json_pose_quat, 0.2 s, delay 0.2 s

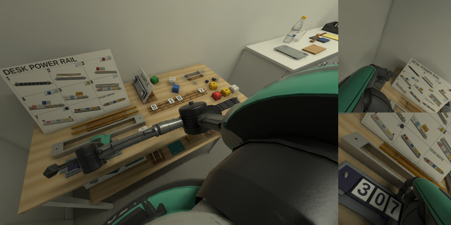R 403 68 10, 3 3 -100, 99 -13 2, 27, tips 15 18 107, 17 74 107, 6 45 63, -10 43 56, -22 42 51. L 382 329 486, 34 -75 -57, -79 -55 25, 96, tips 15 12 123, 21 -106 124, 4 -106 125, -13 -107 122, -28 -104 102. Base. Head -34 49. Camera 82 -44 539, 51 -37 -78, -57 -82 2
{"right": {"position": [0.403, 0.068, 0.010], "rotation": [0.001, -0.751, -0.660, -0.018], "gripper": 0.027, "thumb": [0.015, 0.018, 0.107], "index": [0.017, 0.074, 0.107], "middle": [0.006, 0.045, 0.063], "ring": [-0.010, 0.043, 0.056], "little": [-0.022, 0.042, 0.051]}, "left": {"position": [0.382, 0.329, 0.486], "rotation": [0.309, 0.811, -0.357, 0.345], "gripper": 0.096, "thumb": [0.015, 0.012, 0.123], "index": [0.021, -0.106, 0.124], "middle": [0.004, -0.106, 0.125], "ring": [-0.013, -0.107, 0.122], "little": [-0.028, -0.104, 0.102]}, "base": [0.000, 0.000, 0.000], "head": [-0.601, 0.853]}

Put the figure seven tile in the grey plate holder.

{"right": {"position": [0.403, 0.069, 0.027], "rotation": [-0.002, -0.751, -0.660, -0.007], "gripper": 0.026, "thumb": [0.016, 0.018, 0.107], "index": [0.016, 0.075, 0.108], "middle": [0.006, 0.044, 0.066], "ring": [-0.010, 0.042, 0.058], "little": [-0.022, 0.041, 0.052]}, "left": {"position": [0.382, 0.328, 0.486]}}
